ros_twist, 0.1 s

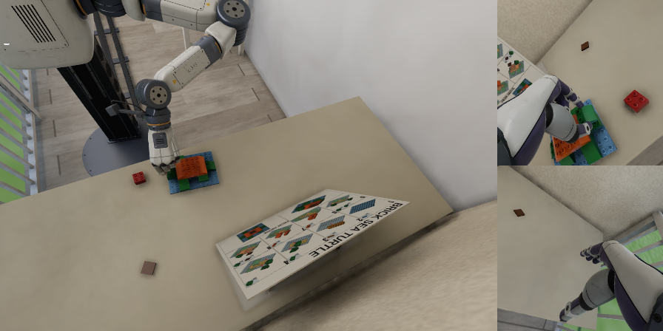R 515 -78 244, 0 0 -100, 100 0 0, 96, tips 15 -12 123, 21 106 124, 4 106 125, -13 107 122, -28 104 102. L 486 265 78, 0 0 -100, -100 8 -1, 16, tips 15 -24 124, 15 -65 125, 7 -45 62, -10 -42 56, -22 -41 51. Base. Camera 853 348 738, -42 23 -88, 28 95 11

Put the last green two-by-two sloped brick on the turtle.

right_twist: {linear: {x: 0.000, y: 0.000, z: 0.000}, angular: {x: 0.00, y: 0.00, z: 0.00}}
right_gripper: {position: 0.096}
right_thumb: {thumb_x: 0.000, thumb_y: 0.000, thumb_z: 0.000}
right_index: {index_x: 0.000, index_y: 0.000, index_z: 0.000}
right_middle: {middle_x: 0.000, middle_y: 0.000, middle_z: 0.000}
right_ring: {ring_x: 0.000, ring_y: 0.000, ring_z: 0.000}
right_little: {little_x: 0.000, little_y: 0.000, little_z: 0.000}
left_twist: {linear: {x: -0.005, y: 0.011, z: -0.051}, angular: {x: 0.01, y: 0.02, z: 0.19}}
left_gripper: {position: 0.001}
left_thumb: {thumb_x: 0.000, thumb_y: 0.000, thumb_z: 0.000}
left_index: {index_x: 0.000, index_y: 0.000, index_z: 0.000}
left_middle: {middle_x: 0.000, middle_y: 0.000, middle_z: 0.000}
left_ring: {ring_x: 0.000, ring_y: 0.000, ring_z: 0.000}
left_little: {little_x: 0.000, little_y: 0.000, little_z: 0.000}
cmd_vel: {linear: {x: 0.000, y: 0.000}, angular: {z: 0.00}}
